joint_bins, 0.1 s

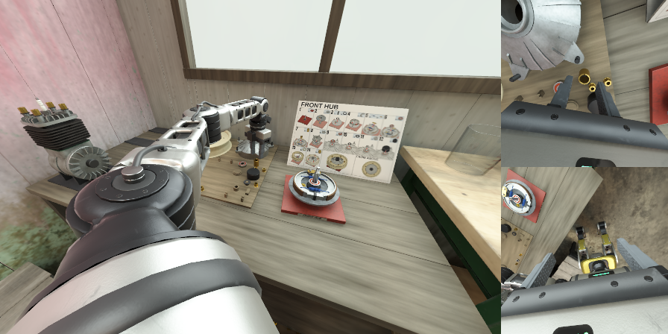R joints 163 -9 -133 53 -7 108 -135, 340 25 488, 0 0 -100, 0 -100 0, 110. L joints 82 66 -84 42 88 -87 -13, 439 625 73, 0 1 -100, 20 -98 -1, 42. Torso joints 358. Base. Head 60 35. Camera 85 76 450, 42 71 -57, 86 -51 0

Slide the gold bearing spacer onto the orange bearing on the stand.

128 128 128 128 128 128 128 255 125 128 128 127 129 130 128 97 128 128 128 128 128 128
